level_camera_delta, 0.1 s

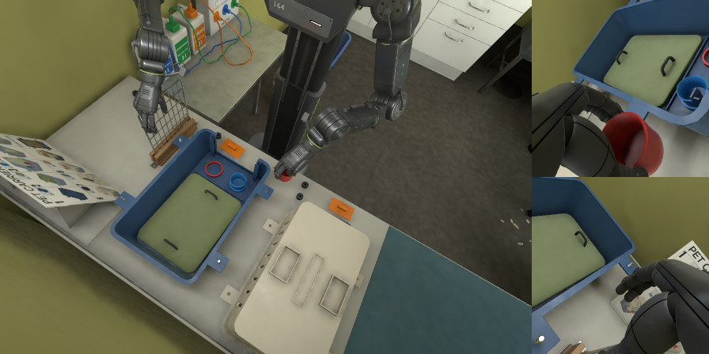R -241 653 498, 1 100 1, -27 2 -96, 67, tips 13 -1 104, 20 79 105, 6 79 105, -8 34 55, -18 33 50. L 154 701 384, 1 100 0, 81 -1 58, 52, tips 13 -8 104, 20 -72 106, 5 -73 105, -8 -35 48, -18 -34 43. Base. Camera 903, 11 89 45, 99 -12 0

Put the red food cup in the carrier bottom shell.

R500500500500500500501t500499500i500500501m500500500r500500499l500500500 L424503527500504500486t501485498i499507500m500508499r500500501l500500500
